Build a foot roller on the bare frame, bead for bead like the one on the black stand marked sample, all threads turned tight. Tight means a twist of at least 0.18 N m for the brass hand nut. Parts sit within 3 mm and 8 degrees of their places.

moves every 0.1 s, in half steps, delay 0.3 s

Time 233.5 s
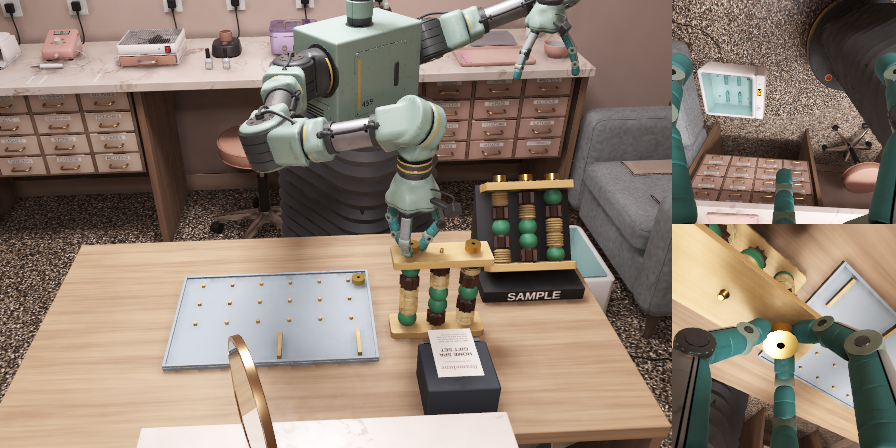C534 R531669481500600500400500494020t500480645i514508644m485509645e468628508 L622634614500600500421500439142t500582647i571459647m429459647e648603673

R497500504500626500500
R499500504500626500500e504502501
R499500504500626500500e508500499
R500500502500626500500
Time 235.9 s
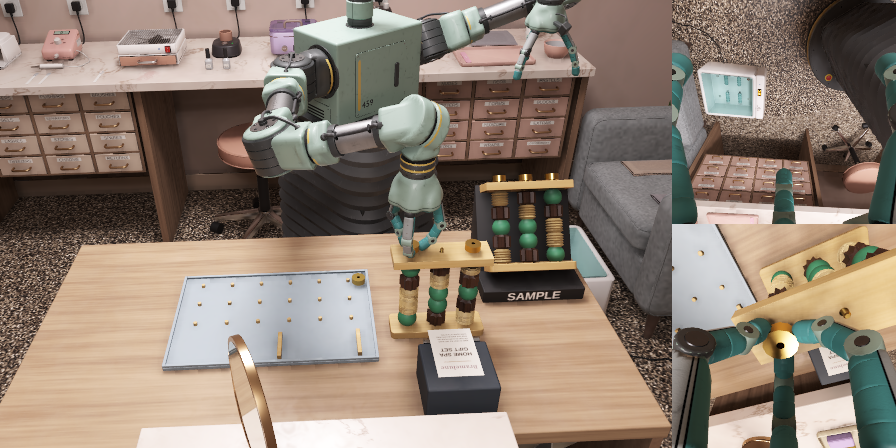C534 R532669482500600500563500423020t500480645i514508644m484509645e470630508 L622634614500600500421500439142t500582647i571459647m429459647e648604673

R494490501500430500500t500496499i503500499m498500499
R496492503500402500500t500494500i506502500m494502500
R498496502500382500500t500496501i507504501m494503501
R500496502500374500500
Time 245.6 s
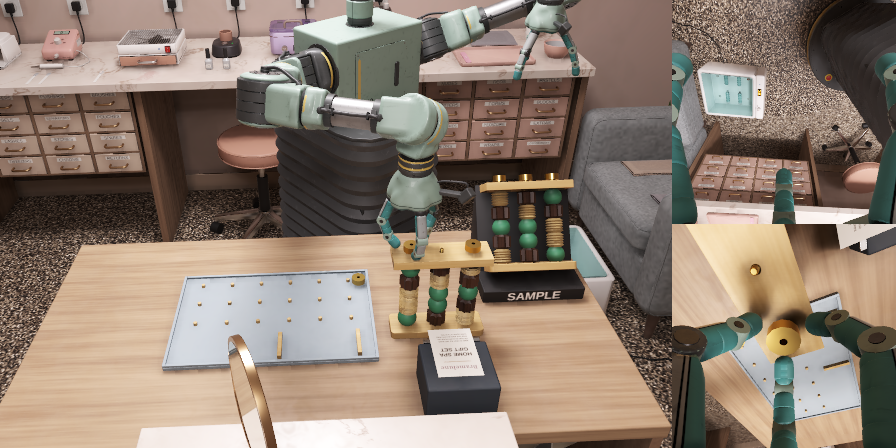C534 R531668482500600500430500429040t500472647i525514647m476514646e467608511 L622634614500600500421500439142t500582647i571459647m429459647e648603673

R500496502500400500500
R500496502500444500500
R498498502
R498498502500496500500
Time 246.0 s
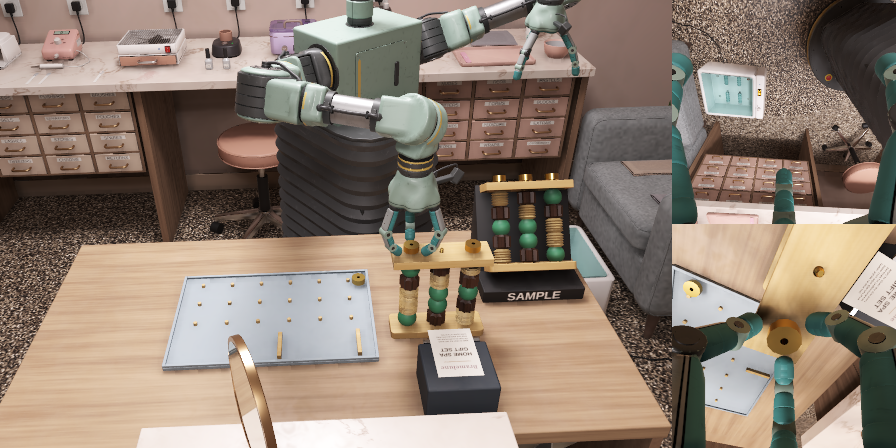C534 R531668482500600500505500400040t500472647i525514647m476514646e467606512 L622634614500600500421500439142t500582647i571459647m429459647e648603673

hold
hold
hold
hold
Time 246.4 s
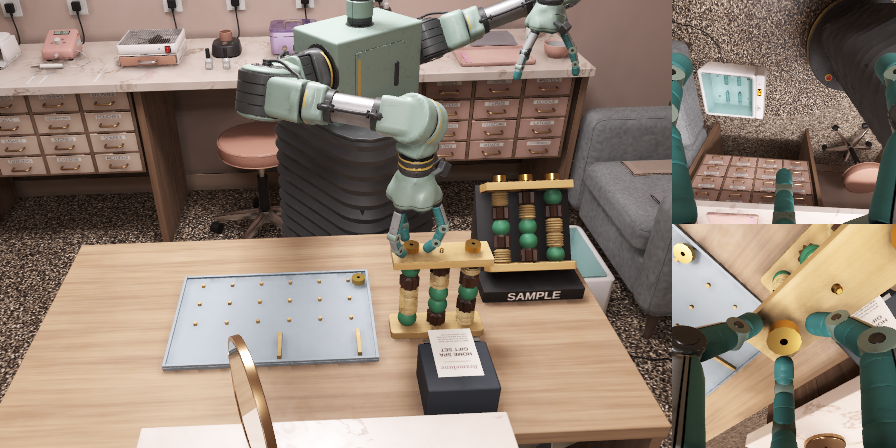C534 R531668482500600500530500405040t500472647i525514647m476514646e467606512 L622634614500600500421500439142t500582647i571459647m429459647e648603673

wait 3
R498498502500502500500t500506500i495497500m504498500
R498500502500504500500
R498500502500510500500t500506500i495497500m504498500
R498498502500516500500t500504500i495498500m504497500
R498498502500532500500t500502499i498499499m501499499
R498498502500554500500t500506497i492495496m507496497
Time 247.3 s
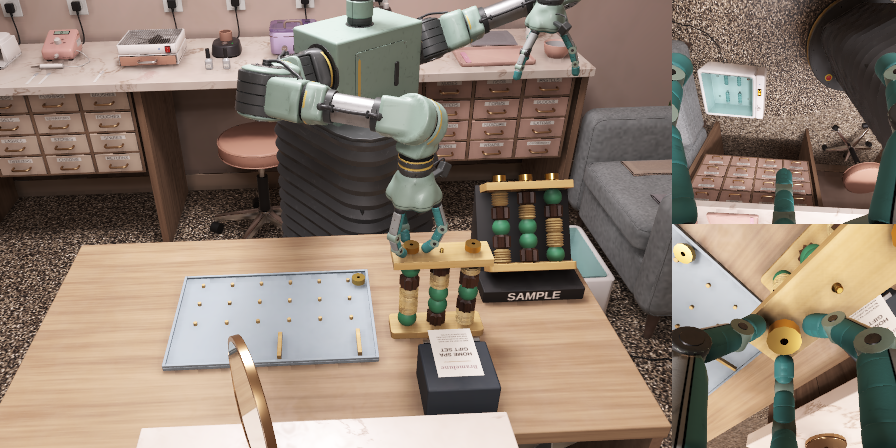C534 R531668482500600500529500404033t500476647i521512647m478513647e467606512 L622634614500600500421500439142t500582647i571459647m429459647e648603673

R498498502500584500500t500508496i489494494m509495495
R498498502500610500500t500506498i491495496m507496497
R500498502498624500500t500509497i488494495m509494496
R498498502498628500500t500511495i485493493m512492494
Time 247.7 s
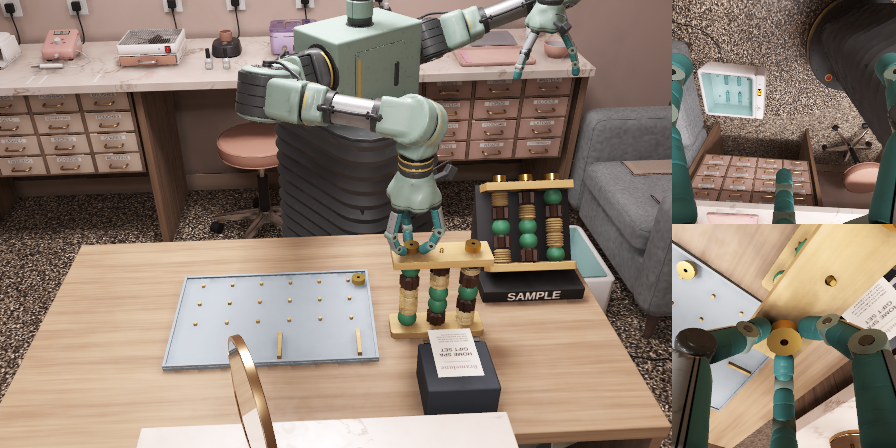C534 R531668482500600500509500400025t500480646i518510646m482511646e467606512 L622634614500600500421500439142t500582647i571459647m429459647e648603673

R498500502500628500500t500513495i484492492m514491493
R498500502500628500500t500513494i483491491m514490492
R498500502500628500500t500514493i483490490m515489491
R498500502500628500500t500513494i483490491e505522495
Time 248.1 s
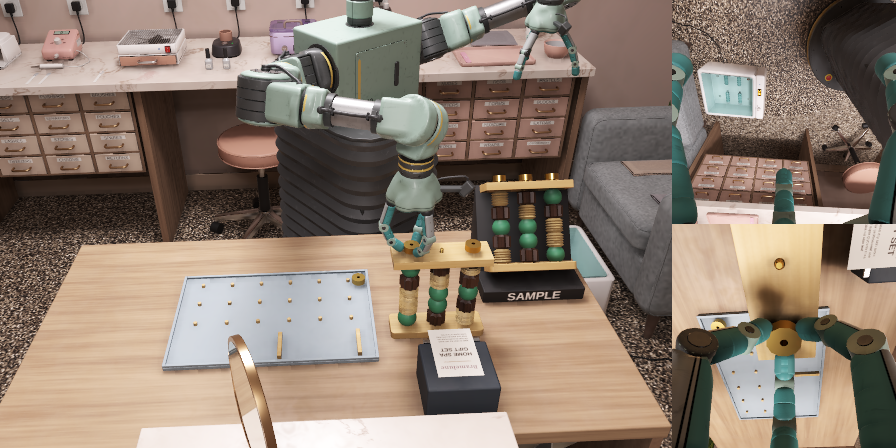C534 R531668482500600500438499422022t500481646i517510646m483510645e467608511 L622634614500600500421500439142t500582647i571459647m429459647e648603673

R498500502500630500500i484490491m514490492
R498500502500630500500i485491492
R498500502498630500500
R498500502498628500500t500512495m513491493
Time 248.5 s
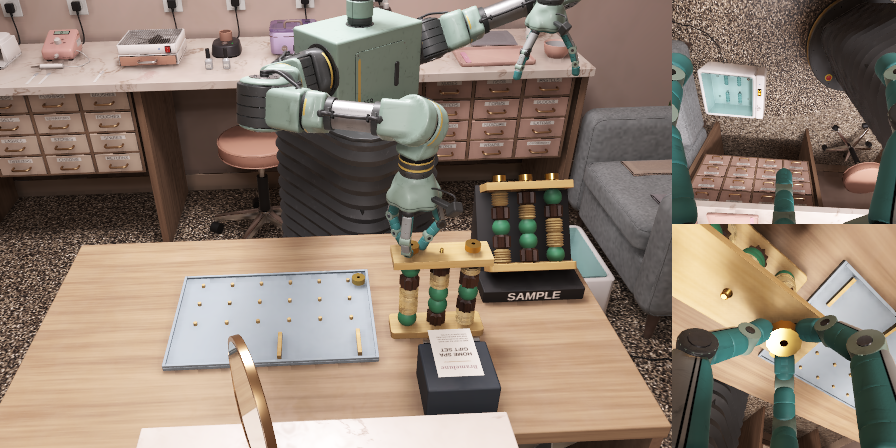C534 R531668482500600500400500494022t500481646i516510646m484510645e467611511 L622634614500600500421500439142t500582647i571459647m429459647e648603673

R498500502500628500500
R498500502500628500500i486491493
R498500502500628500500t500511495i487491493m512491493
R498500502500628500500
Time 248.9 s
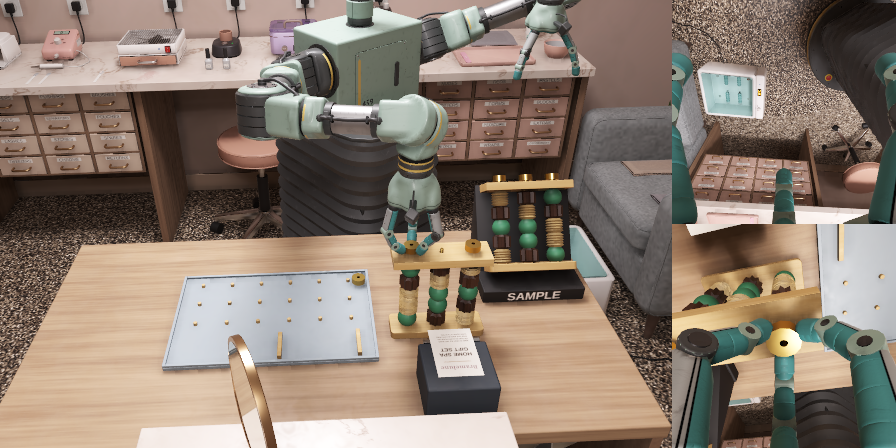C534 R531669482500600500430500571022t500481646i516510646m483510645e466614510 L622634614500600500421500439142t500582647i571459647m429459647e648603673

R498500502500630500500
R498500502500630500500
R496500501500628500500
R496500501500628498500
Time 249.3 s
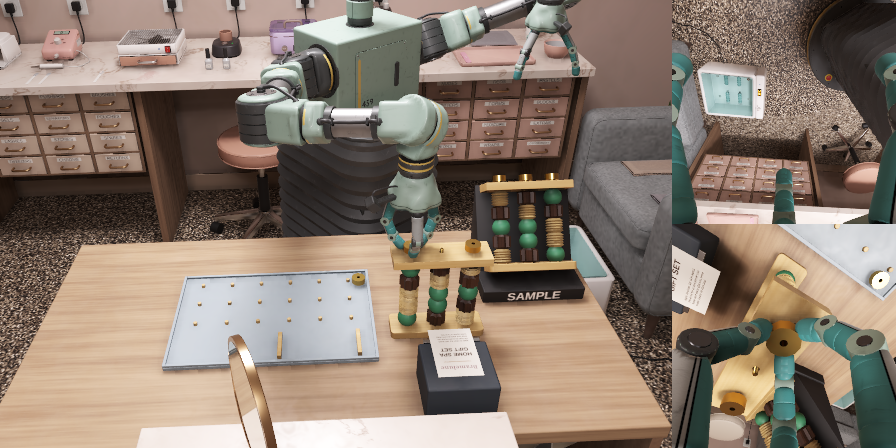C534 R532669482500600500506500600022t500481646i516509646m483510645e467617509 L622634614500600500421500439142t500582647i571459647m429459647e648603673

R498500502500628498500
R498500502500630500500
R498500502500630500500
R498500502500628500500
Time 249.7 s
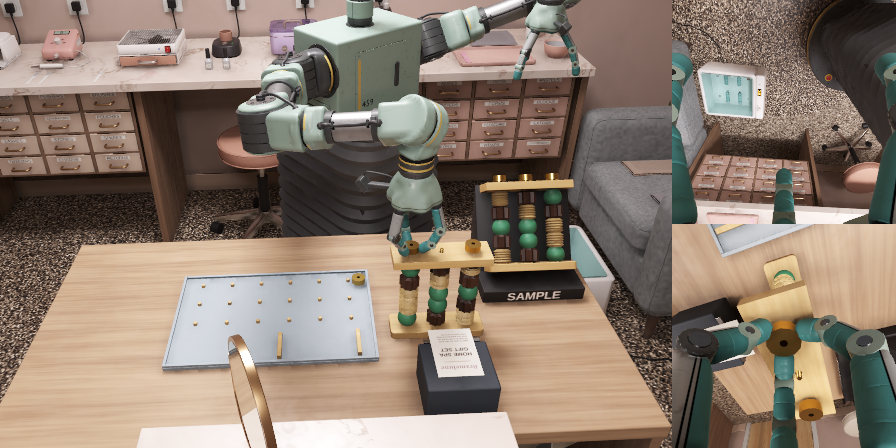C534 R532669482500600500579500561022t500481646i516510646m483510645e467620509 L622634614500600500421500439142t500582647i571459647m429459647e648603673

R498500502500628500500
R498500502500620500500
R498500502500582498500
R497500504500538498500m512490493
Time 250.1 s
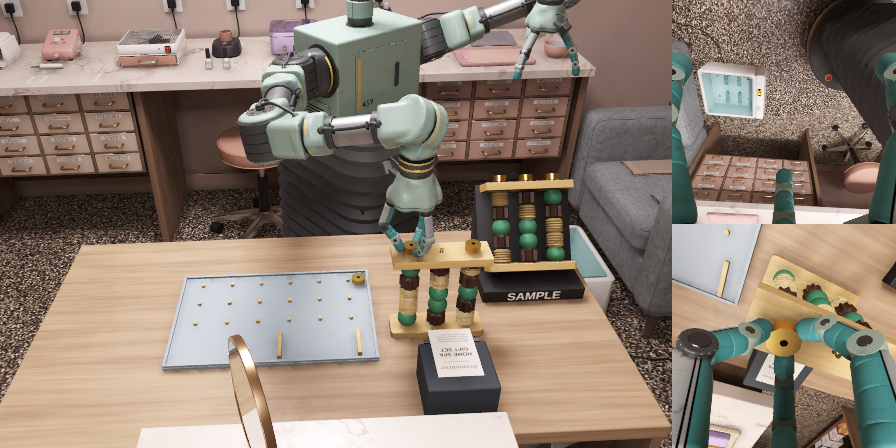C534 R531669482500600500598500481022t500481646i517510646m483510645e468624508 L622634614500600500421500439142t500582647i571459647m429459647e648603673

hold
hold
R498500502
R498498502500494500500t500506498i493496497m506495497
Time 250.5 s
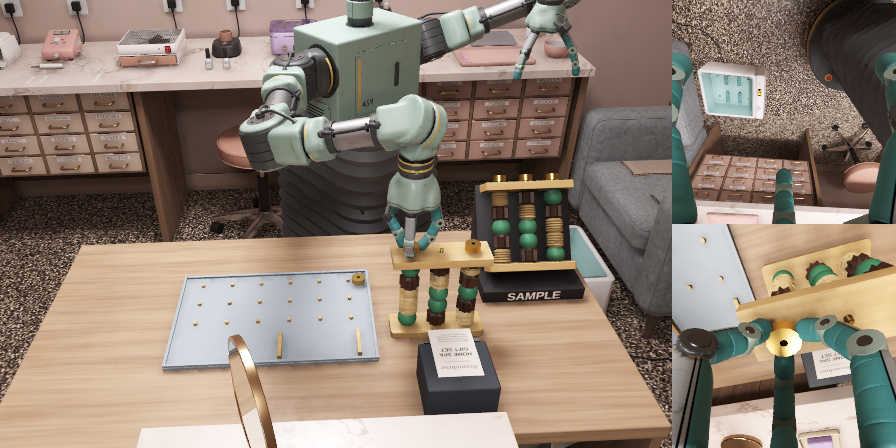C534 R531669482500600500572500431022t500481646i517510646m483510645e468627508 L622634614500600500421500439142t500582647i571459647m429459647e648603673

R498498502500486500500t500501500i499500500m501500500
R498496502500472500500t500498500i501500500m499501500
R498494502500456500500t500497500i502501500m498501500
R498494502500430500500t500496500i503501500m497502500
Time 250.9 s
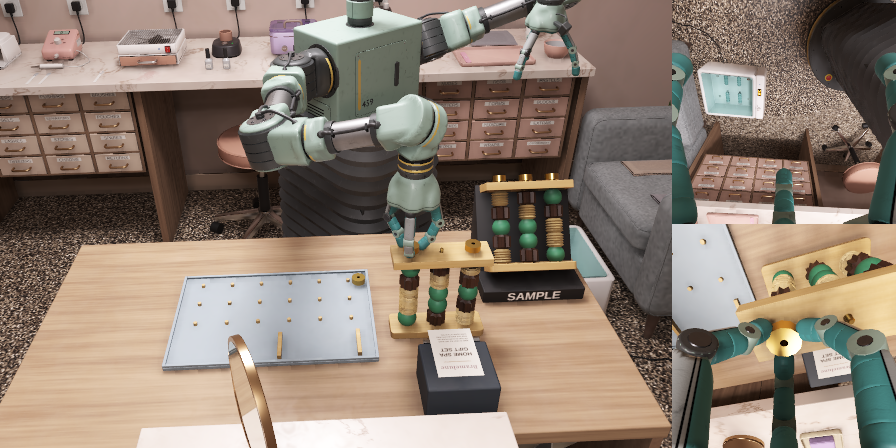C534 R531669482500600500573500432023t500481646i517510646m483510645e468627508 L622634614500600500421500439142t500582647i571459647m429459647e648603673

R498496502500400500500t500494500i506502499m495503500
R497496504500380500500t500495500i506502500m496502501
R499496504500374500500t500496500i504502500m497502501
R500496502500372500500m498501501
